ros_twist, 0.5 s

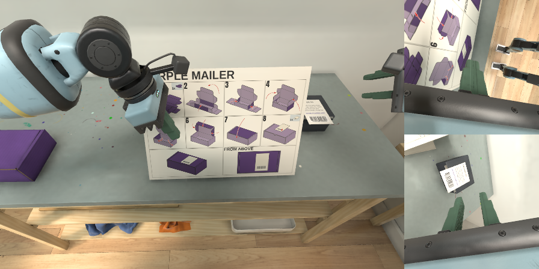R 544 -368 261, 74 2 -68, 68 1 74, 28. L 469 63 191, 0 -37 -93, -100 -1 1, 0. Base. Head 0 50. Camera 183 0 525, 65 0 -76, 0 -100 0

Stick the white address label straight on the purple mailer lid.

right_twist: {linear: {x: 0.055, y: -0.004, z: -0.238}, angular: {x: 0.00, y: 0.00, z: 0.00}}
right_gripper: {position: 0.028}
left_twist: {linear: {x: 0.000, y: 0.000, z: 0.000}, angular: {x: 0.00, y: 0.00, z: 0.00}}
left_gripper: {position: 0.004}
cmd_vel: {linear: {x: 0.000, y: 0.000}, angular: {z: 0.000}}
head: {pan: 0.00, tilt: 0.00}
